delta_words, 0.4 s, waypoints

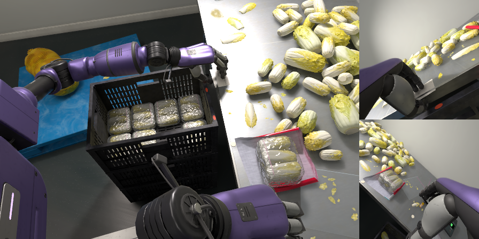R 83 708 163, 0 100 0, 97 0 25, 168, tips 26 -19 216, 37 182 218, 7 183 219, -22 184 213, -49 181 180. L 74 992 934, 43 90 9, -88 43 -19, 42, tips 27 -47 217, 37 -114 220, 7 -118 220, -22 -111 213, -48 -117 191. Camera 1822, -9 82 57, 99 11 0

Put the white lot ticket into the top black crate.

R right 0 tipaway 0t500500500m500500500 L left 8 down 4 tipaway 1 tipright 3 close 15t499495500i500510499m500509499r500510500l500508500
